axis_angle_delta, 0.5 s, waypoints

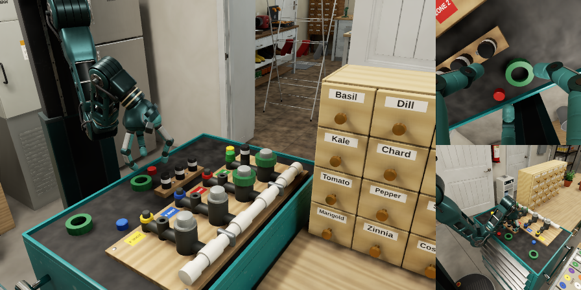R 442 20 81, 1 1 -100, -69 -72 -1, 73, tips 0 -44 152, 39 22 152, -39 22 152. Base. Camera 1226 -330 504, -73 54 -42, 61 79 -4

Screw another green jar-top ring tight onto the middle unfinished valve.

position: -2.4 -1.7 -4.9; rotation: -0.04 0.13 0.99 4.3; gripper: 7.3; index: -0.1 0.0 0.0; middle: 0.1 -0.1 0.0
base: 0.0 0.0 0.0
